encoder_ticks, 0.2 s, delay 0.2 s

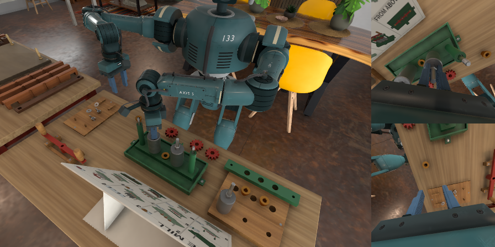R joints 101 79 -88 132 -79 98 -26, 319 -298 988, 0 1 -100, 99 -16 0, 46. L joints 94 0 -93 78 94 -88 24, 444 -80 937, 1 -1 -100, -81 -58 -1, 16. Torso joints 358. Base. Camera 846 181 1475, -66 -24 -72, -38 92 5
3200,2941,1049,3552,1145,3162,1751,46,3117,2051,992,2941,3114,1052,2317,16,358,0,0,2048

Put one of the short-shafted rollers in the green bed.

3197,2942,1047,3553,1142,3159,1751,46,3116,2047,989,2935,3116,1053,2315,27,360,0,0,2048
